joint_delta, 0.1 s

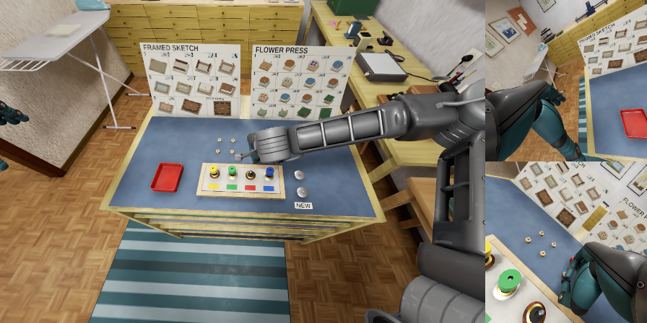R joints 117 51 -122 124 -121 71 -85, 509 -199 941, -1 0 -100, 97 -26 -1, 1, tips 18 34 106, 19 56 108, 6 44 65, -10 42 58. L joints 99 53 -61 98 75 -98 40, 560 272 1213, 0 0 -100, -100 0 0, 96, tips 15 12 123, 21 -106 124, 4 -106 125, -13 -107 122. Torso joints 521. Base. Head -24 58. Camera 223 -28 1431, 49 -22 -85, -41 -91 0

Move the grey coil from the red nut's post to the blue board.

R470501491430485452456499t500503498i501496498m500500500r500499501 B500500500
